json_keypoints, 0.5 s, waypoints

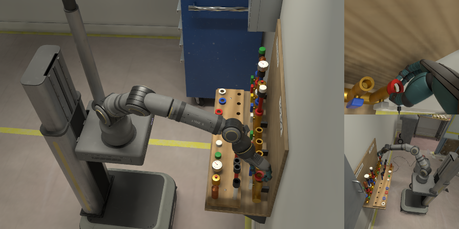R 631 -199 191, 3 -1 -100, 88 -47 3, 26, tips 13 19 104, 20 58 105, 5 58 105. Base. Camera 516 -925 1348, -15 64 -76, 99 15 -7
{"arm": {"points": [628.3, -197.2, 311.2, 611.0, -188.1, 190.6, 651.6, -209.5, 191.9], "thumb": [12.5, 19.4, 104.4], "index": [20.3, 58.0, 105.2], "middle": [4.8, 57.8, 105.4]}, "base": [0.0, 0.0, 0.000]}

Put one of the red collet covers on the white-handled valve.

{"arm": {"points": [631.1, -200.1, 302.4, 620.1, -194.4, 182.0, 647.8, -209.0, 182.9], "thumb": [13.6, 32.3, 101.4], "index": [19.3, 51.2, 103.5], "middle": [5.5, 52.6, 104.1]}, "base": [0.1, -0.2, 0.000]}
